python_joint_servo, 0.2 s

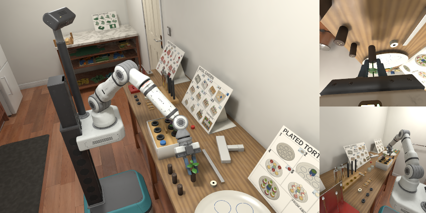R joints 57 44 84 -57 28 82, 393 -671 95, -3 -67 -74, 100 -4 -1, 22. Torso joints 511. Base. Camera 87 -1404 920, 21 83 -51, 95 -30 -10
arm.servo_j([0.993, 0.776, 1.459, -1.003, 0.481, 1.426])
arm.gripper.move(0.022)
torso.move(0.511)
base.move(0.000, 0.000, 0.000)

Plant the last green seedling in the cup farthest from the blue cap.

arm.servo_j([0.956, 0.639, 1.634, -1.070, 0.492, 1.534])
arm.gripper.move(0.018)
